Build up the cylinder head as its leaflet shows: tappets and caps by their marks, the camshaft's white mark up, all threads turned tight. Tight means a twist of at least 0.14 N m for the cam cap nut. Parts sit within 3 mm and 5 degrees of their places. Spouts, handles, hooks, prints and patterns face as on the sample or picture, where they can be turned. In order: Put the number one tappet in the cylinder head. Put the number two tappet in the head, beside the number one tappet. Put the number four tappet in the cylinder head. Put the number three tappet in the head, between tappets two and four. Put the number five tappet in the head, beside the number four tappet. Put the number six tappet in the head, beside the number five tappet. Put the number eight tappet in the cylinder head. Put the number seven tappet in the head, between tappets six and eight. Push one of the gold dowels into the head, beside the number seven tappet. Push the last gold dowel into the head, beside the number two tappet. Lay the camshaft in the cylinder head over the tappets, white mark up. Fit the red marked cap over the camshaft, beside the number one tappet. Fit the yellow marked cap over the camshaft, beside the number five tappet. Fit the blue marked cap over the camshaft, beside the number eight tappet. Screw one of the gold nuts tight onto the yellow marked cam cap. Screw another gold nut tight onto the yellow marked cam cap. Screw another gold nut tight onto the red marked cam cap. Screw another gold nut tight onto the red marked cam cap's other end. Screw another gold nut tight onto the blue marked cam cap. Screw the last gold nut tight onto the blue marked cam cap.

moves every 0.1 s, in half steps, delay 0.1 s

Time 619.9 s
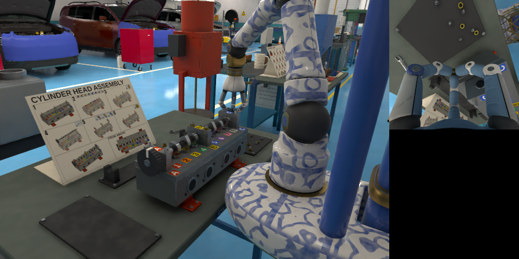C521 R539580524499600501484501401009t500487631i510506631m490506631e566479459

R459440424498462498500
R454454413498462498500
R450468409498462500500
R449480407498460500500
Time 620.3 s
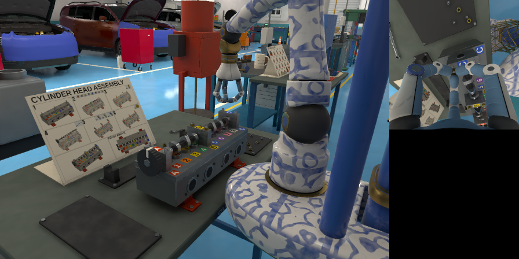C521 R530568508500600501513501401009t500487631i510506631m490506631e566472443

R447488405498460500500
R447492403498462500500
R447496403498462500500
R447500403498460500500
